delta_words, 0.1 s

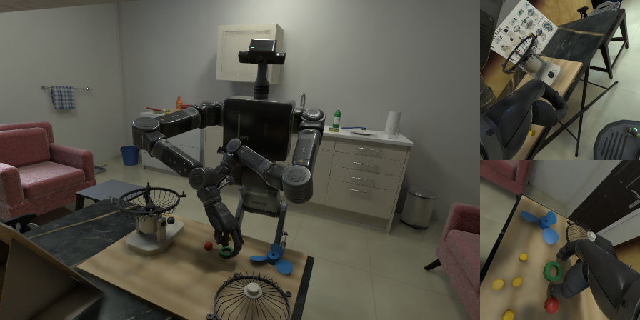R -12 472 670, 0 100 0, 71 0 -70, 58, tips 15 10 124, 24 83 125, 6 83 125, -10 40 66, -22 39 60. L -88 430 923, 0 100 0, 80 0 60, 0, tips 15 -42 124, 24 -50 125, 7 -51 125, -10 -42 60, -22 -40 55. Base. Camera 1267, 2 28 96, 100 -6 0

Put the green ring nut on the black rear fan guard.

R down 14 away 1 tipaway 0 close 1i500500500m500500500r500500500l500500500 L right 0t501497499i499503499m500502499r500500500l501500499 B500500500
